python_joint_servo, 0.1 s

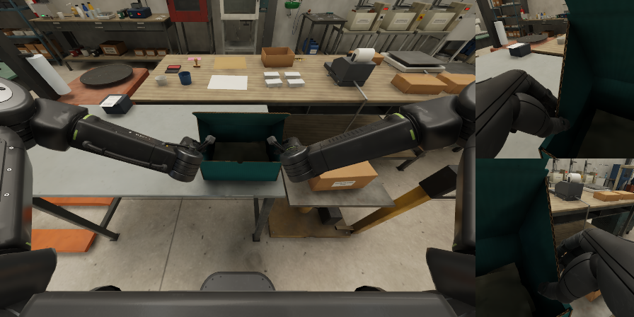R joints 113 37 -135 129 -152 78 -9, 525 -151 162, 52 32 -79, 65 -74 13, 21, tips 13 21 105, 20 57 105, 4 52 104, -9 35 50, -19 35 45. L joints 109 35 -131 128 29 -82 170, 527 134 164, 54 -32 -78, -65 -75 -13, 3, tips 14 -28 106, 21 -48 107, 5 -40 103, -8 -36 47, -19 -36 43. Torso joints 762. Base. Head 0 50. Camera 131 1 578, 64 0 -77, 0 -100 0
right.servo_j([1.964, 0.638, -2.359, 2.247, -2.656, 1.368, -0.160])
right.gripper.move(0.021)
right.move_thumb(0.013, 0.021, 0.105)
right.move_index(0.020, 0.057, 0.105)
right.move_middle(0.004, 0.052, 0.104)
right.move_ring(-0.009, 0.035, 0.050)
right.move_little(-0.019, 0.035, 0.045)
left.servo_j([1.907, 0.611, -2.279, 2.229, 0.501, -1.427, 2.968])
left.gripper.move(0.003)
left.move_thumb(0.014, -0.028, 0.106)
left.move_index(0.021, -0.048, 0.107)
left.move_middle(0.005, -0.040, 0.103)
left.move_ring(-0.008, -0.036, 0.047)
left.move_little(-0.019, -0.036, 0.043)
torso.move(0.762)
base.move(0.000, 0.000, 0.000)
head.move(0.001, 0.871)

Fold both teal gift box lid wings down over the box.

right.servo_j([1.964, 0.638, -2.359, 2.245, -2.656, 1.365, -0.161])
right.gripper.move(0.022)
right.move_thumb(0.012, 0.023, 0.104)
right.move_index(0.020, 0.059, 0.105)
right.move_middle(0.005, 0.056, 0.105)
right.move_ring(-0.009, 0.033, 0.054)
right.move_little(-0.017, 0.033, 0.048)
left.servo_j([1.908, 0.612, -2.281, 2.225, 0.503, -1.407, 2.955])
left.gripper.move(0.000)
left.move_thumb(0.009, -0.046, 0.099)
left.move_index(0.018, -0.036, 0.103)
left.move_middle(0.005, -0.040, 0.102)
left.move_little(-0.018, -0.036, 0.043)
head.move(0.003, 0.872)
